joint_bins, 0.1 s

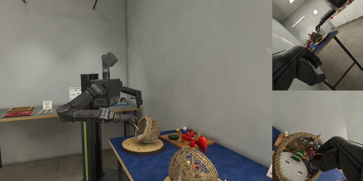R joints 135 124 -137 114 118 -27 -52, 435 -424 142, 58 25 -77, 73 26 63, 1, tips 12 32 104, 18 45 105, 6 46 105, -9 36 47, -18 35 42. L joints 94 125 -115 126 -39 62 87, 241 331 106, 14 -39 -91, -31 85 -42, 22, tips 12 -22 104, 20 -56 106, 5 -57 105, -8 -34 56, -18 -33 50. Torso joints 656. Base. Camera 758 -1516 473, -28 96 -10, 96 28 -2

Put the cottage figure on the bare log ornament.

132 123 121 123 133 121 126 0 128 128 128 128 128 128 128 128 128 128 128 128 128 128 128 128 128 128 128 128 128 128 70 128 128 128 128 128 128 128 128 128 128 128 128 128 128 128 128 128 128 128
